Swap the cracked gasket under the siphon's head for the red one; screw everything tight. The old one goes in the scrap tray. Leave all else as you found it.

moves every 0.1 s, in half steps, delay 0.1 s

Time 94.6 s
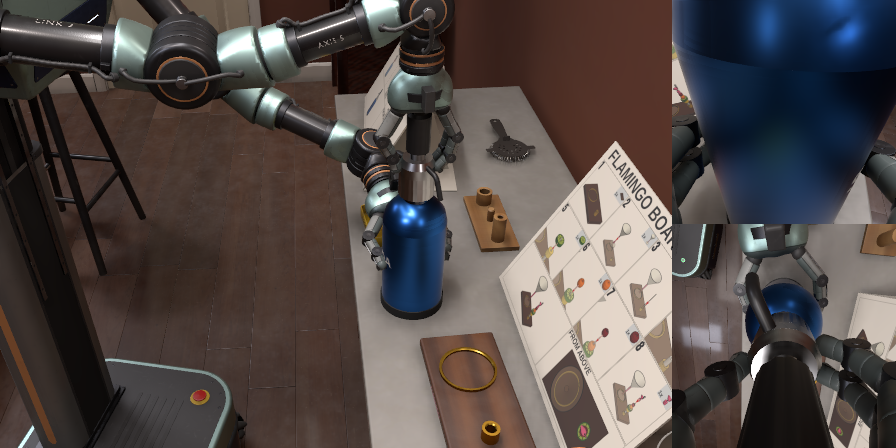C536 R530635478500600500600500508044t500468645i512530646m488529646e451592474 L531679478526526407404500473092t500557646i512448647m488447647e447631559

R492498503499620502500
R492498503499618502500
R493498501500616500500
R493498501500618500500
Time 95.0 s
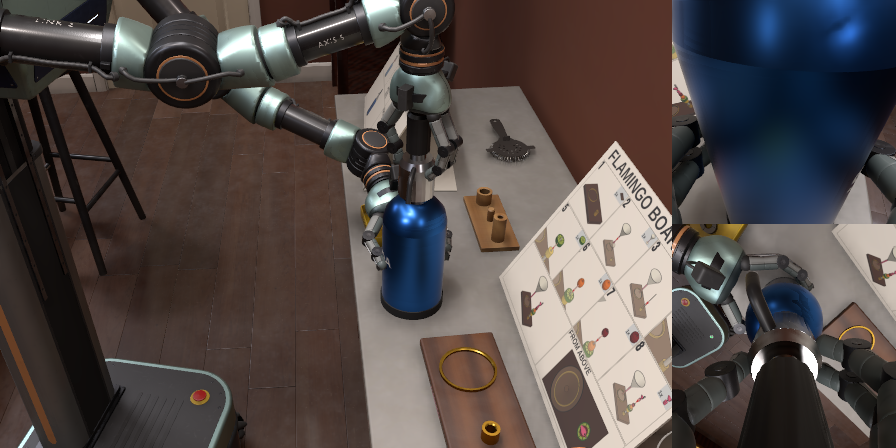C536 R530635478500600499572500431044t500469645i512531646m488529646e451591474 L531679478526526407404500473092t500557646i512448647m488447647e447631559

R493498501500618500500
R493498501500616500500
R493498501500620500500
R493498501503620499500
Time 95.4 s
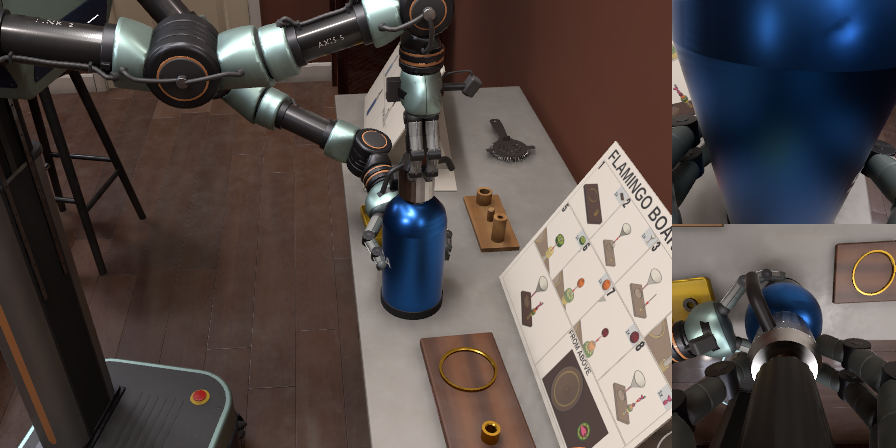C536 R530635478500600499498499400044t500469645i512531646m488529646e451592474 L531679478526526407404500473092t500557646i512448647m488447647e447631559

R493498501501618498500
R493498501500616500500t500521494i500483496m500485496
R493498501500618500500t500508498i500493499m500494499
R494498499500612500500t500499500i500501500m500501500
